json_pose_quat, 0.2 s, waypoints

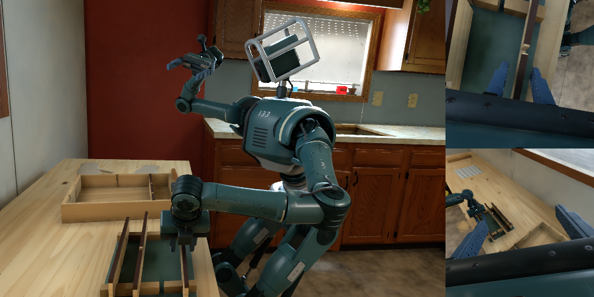R 366 -99 1260, 70 63 -33, 71 -66 24, 110. L 443 313 828, -8 -49 -87, -99 17 0, 36. Base. Camera 612 1033 1250, -33 -92 -22, -94 33 6
{"right": {"position": [0.366, -0.099, 1.260], "rotation": [0.136, -0.717, -0.389, -0.562], "gripper": 0.110}, "left": {"position": [0.443, 0.313, 0.828], "rotation": [0.194, 0.622, -0.740, 0.165], "gripper": 0.036}, "base": [0.000, 0.000, 0.000]}

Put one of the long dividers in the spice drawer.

{"right": {"position": [0.366, -0.099, 1.259]}, "left": {"gripper": 0.002}}
